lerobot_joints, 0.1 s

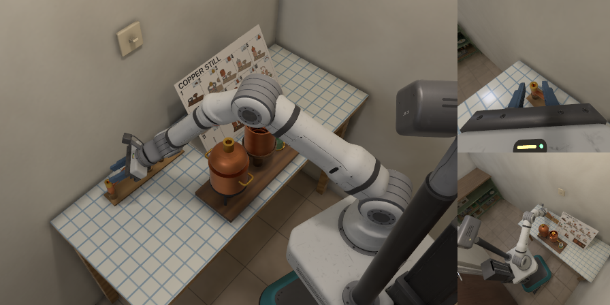R joints -37 53 89 -59 -26 -140, 617 522 135, 36 73 -59, 89 -45 -1, 34. Torso joints 501. Base. Camera -214 616 1258, 51 -31 -80, -52 -85 0
{"j1.pos": -37.0, "j2.pos": 53.5, "j3.pos": 89.5, "j4.pos": -58.7, "j5.pos": -25.5, "j6.pos": -139.6, "grip.pos": 31, "t1.pos": 500.9, "forward.pos": 0.0, "left.pos": 0.0, "turn_left.pos": 0.0}

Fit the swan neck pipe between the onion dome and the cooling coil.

{"j1.pos": -37.2, "j2.pos": 56.1, "j3.pos": 87.0, "j4.pos": -58.6, "j5.pos": -26.4, "j6.pos": -140.4, "grip.pos": 31, "t1.pos": 501.0, "forward.pos": 0.1, "left.pos": 0.0, "turn_left.pos": 0.0}
